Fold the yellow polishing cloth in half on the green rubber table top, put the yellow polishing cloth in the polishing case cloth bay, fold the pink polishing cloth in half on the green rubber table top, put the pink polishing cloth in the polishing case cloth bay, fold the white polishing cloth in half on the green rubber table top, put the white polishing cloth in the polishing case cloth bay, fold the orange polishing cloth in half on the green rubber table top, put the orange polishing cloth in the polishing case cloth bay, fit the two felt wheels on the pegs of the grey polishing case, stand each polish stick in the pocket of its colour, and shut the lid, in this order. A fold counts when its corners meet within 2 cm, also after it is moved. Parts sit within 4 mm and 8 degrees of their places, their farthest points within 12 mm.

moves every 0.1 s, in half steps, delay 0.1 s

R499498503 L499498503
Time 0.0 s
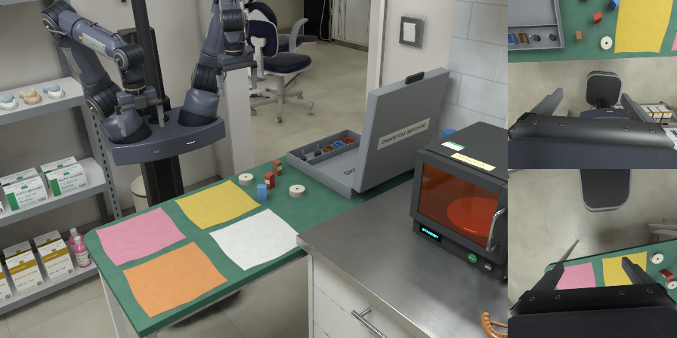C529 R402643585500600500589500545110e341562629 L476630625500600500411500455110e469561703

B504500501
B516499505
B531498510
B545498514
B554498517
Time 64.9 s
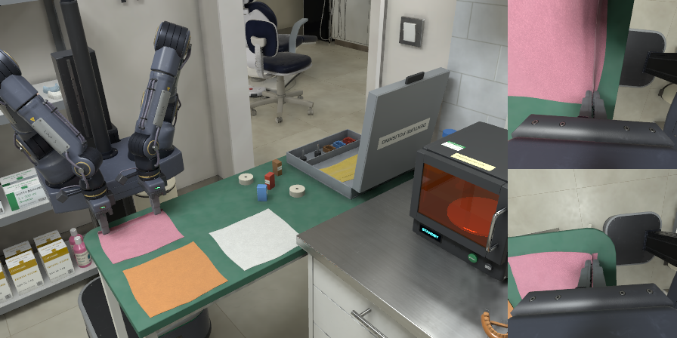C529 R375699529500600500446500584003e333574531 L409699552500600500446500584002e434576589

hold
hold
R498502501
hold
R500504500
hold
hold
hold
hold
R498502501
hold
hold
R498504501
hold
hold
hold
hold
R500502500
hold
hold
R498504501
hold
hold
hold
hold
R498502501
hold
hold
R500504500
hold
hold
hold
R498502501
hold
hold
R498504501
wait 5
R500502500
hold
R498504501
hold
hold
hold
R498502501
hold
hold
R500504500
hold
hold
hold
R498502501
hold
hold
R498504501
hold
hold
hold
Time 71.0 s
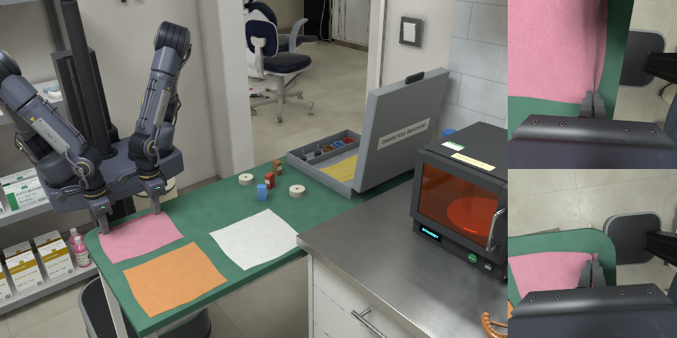C529 R375699530500600500446500584003e333574531 L409699552500600500446500584002e434576589

hold
hold
hold
R500502500
hold
R498504501
hold
hold
hold
hold
R498502501
hold
hold
R500504500
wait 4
R498502501
hold
hold
R498504501
hold
hold
hold
R500498500501500502500 L501498502502498499500
R501492497503500503500 L502492499504498500500
R504484494504502505500 L504484494505500502500
R503476492506502504500 L506476493508500503500
R507474491509500505500 L507474491509500505500
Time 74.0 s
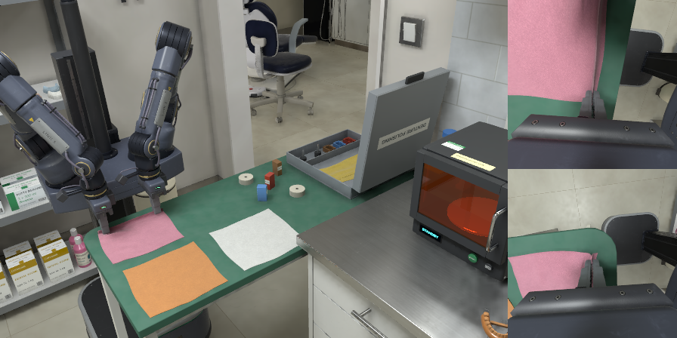C529 R376696528497600503447496585003e331574530 L410696551499600503446497584002e436576590

R508476488509500505500 L508474488509500507500
R511476485509500507500 L510476483509500507500
R510476483511500506500 L512476482509500505500
R512480482510500504500 L513480480510500504500
R513482480509500505500 L515482479511500506500
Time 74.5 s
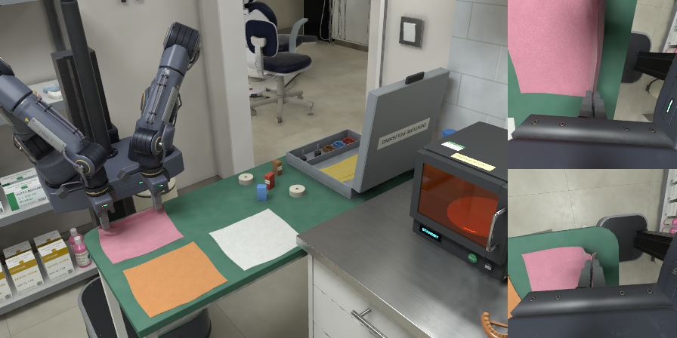C529 R379690524492599512447486584003e329576528 L413690546493599512446487583002e441578591

R515484477509500507500 L515486479509500507500
R515486477509500507500 L516486476509500505500
R515490477509500505500 L516488476509500505500
R516492476509500505500 L516492476509500505500
R516494476509500507500 L516496476509500505500
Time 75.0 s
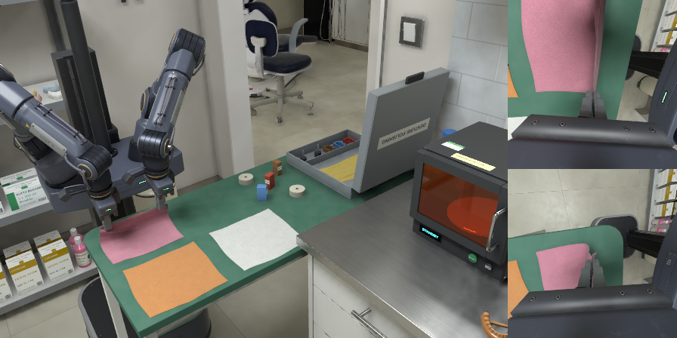C529 R383686517487597520448476582003e333580523 L417686540487597520447476582002e444583587

R515498477509500507500 L516498474509500505500
R514500475509500505500 L516500474509500507500
R515502477509500505500 L516502476511500506500
R515506479509500507500 L517506478510500504500
R513510480509500507500 L515508479509500505500
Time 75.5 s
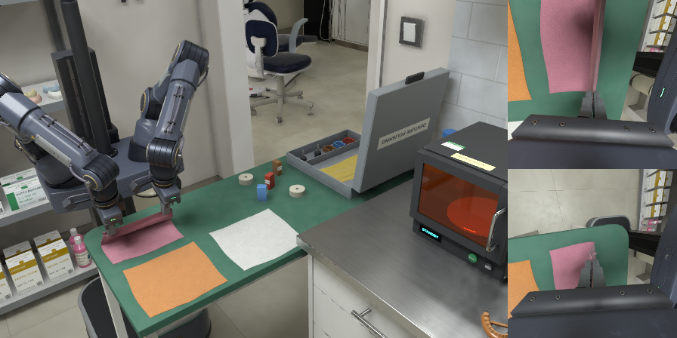C529 R387686511482594529450466579003e339587518 L422686532482594529449466579002e446591580

R513512480509500505500 L513510480509500505500
R512512482509500505500 L512512482509500505500
R509514486509500505500 L511516485509500505500
R509518486509500505500 L509518486509500507500
R508520488509500505500 L508520488509500507500
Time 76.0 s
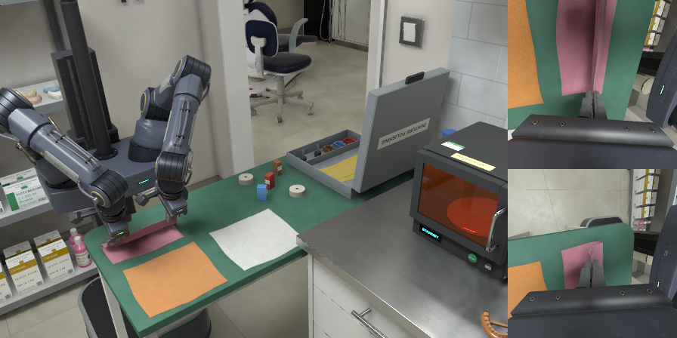C529 R390689506477590536452457576003e344595514 L425689527478591536451458576002e447598575

R505520491507500506500 L507520491509500505500
R502516495504500505500 L504516494
R501510497503500503500 L502510499503500501500
R500504500 L501504502503500501500
hold
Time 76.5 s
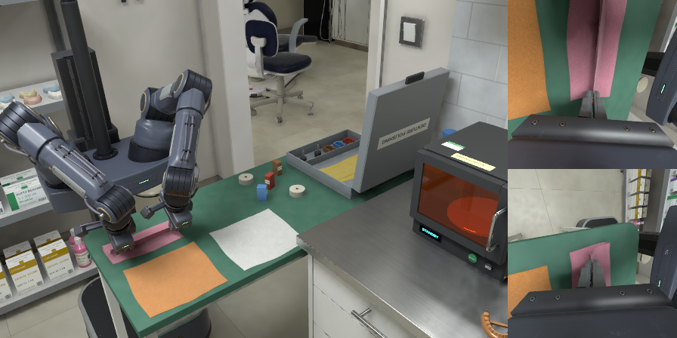C529 R392694503473587542454450573003e349603511 L427694525474587542453451573002e447607570

hold
hold
R496498501 L499500498
R494498500 L498500494
R492500501 L497498493
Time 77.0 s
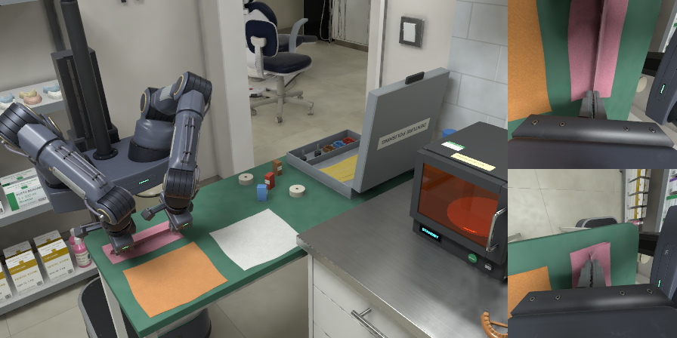C529 R392694503473587542454450573003e348602511 L427694524474587542453450573002e446608569

R493500503500500500509 L500498494500500500510
R494498502 L499498496
R496496501500500500520 L500498500500500500520
R499496503 L499496503
R499496503500500500508 L499494503500500500523
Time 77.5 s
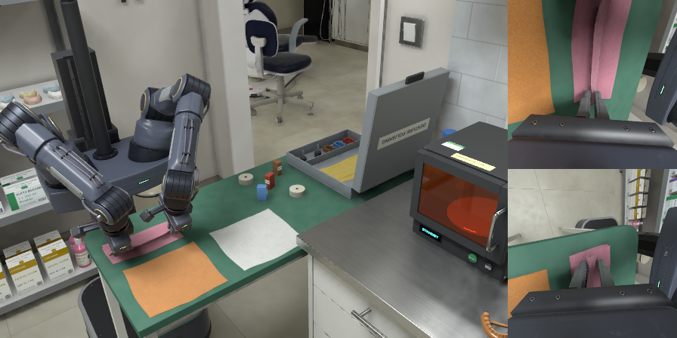C529 R390694503473587542454450573023e347602511 L427694523474587543453450573015e446609568

R501496502
R501496502497500499503 L500498500497500499503
R501500502489498494500 L500502500487500494500
R502504499479498485503 L502504499476500488503
R501504497473500481500 L502504499472500483500
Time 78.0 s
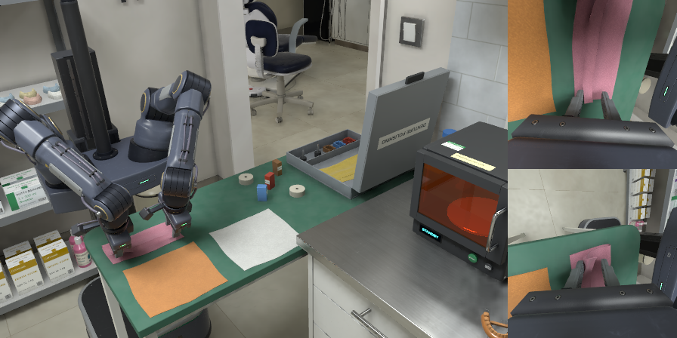C529 R391694503478591535451459577036e345598512 L427694522477591535451459577037e446604571

R501504497471500481504 L501504497471500481504
R503504497472500483500 L503506497471500481500
R505504496474500483500 L505504496472500483500
R505506496474500483500 L505506496474500484500
R502506495476500484500 L502506495476500484500
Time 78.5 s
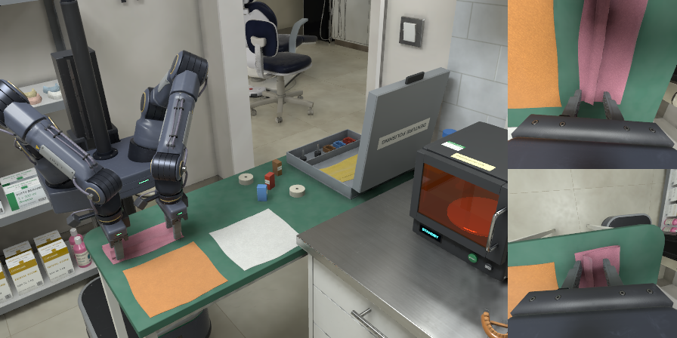C529 R392696501493599510446488583040e339588518 L428696521493599510447487584041e444592578

R503504492482500488500 L503504492482500488500
R506502489486500493500 L506502489486500493500
R511500485492500497500 L513500484491500495500
R514500481 L514500481
R515500477 L515500479
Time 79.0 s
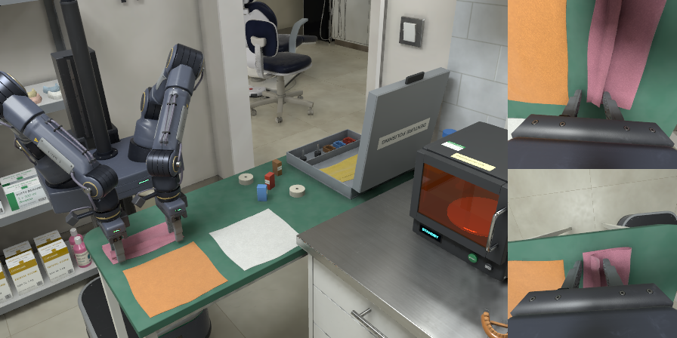C529 R394697498500600500446500584040e339585520 L430697518500600499446501584041e442590579

R516500476 L516500476
R516498476 L516498476
R515498477 L515498477
R513496480 L513496480
R512494482500500500493 L512494482500500500493
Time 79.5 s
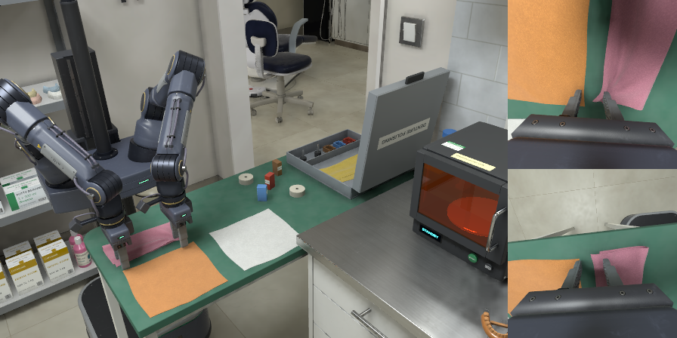C529 R398697491500600500446500584040e342590517 L434697510500600500446500584041e443594575

R507486491 L507486491
R502478499500500500486 L500476500500500500486
R494470511 L494470511
R488468520 L490470517
R491478516 L491480514
